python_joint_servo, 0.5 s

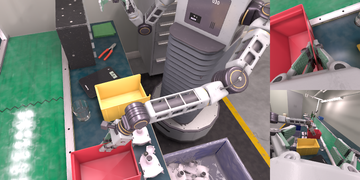R joints 3 25 42 140 -86 83 -18, 435 -315 403, 69 71 -14, 71 -70 -6, 112. L joints 69 10 -58 44 -122 57 -5, 862 69 97, 50 -30 -82, -51 -86 0, 3. Torso joints 286. Camera 1002 381 860, -45 -44 -77, -70 72 -1
right.servo_j([0.048, 0.428, 0.739, 2.443, -1.502, 1.452, -0.315])
right.gripper.move(0.112)
left.servo_j([1.196, 0.182, -1.004, 0.767, -2.128, 1.000, -0.092])
left.gripper.move(0.003)
torso.move(0.286)

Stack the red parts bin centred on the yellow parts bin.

right.servo_j([0.047, 0.427, 0.741, 2.445, -1.501, 1.453, -0.316])
left.servo_j([1.215, 0.246, -1.011, 0.955, -2.147, 1.102, 0.036])
left.gripper.move(0.000)
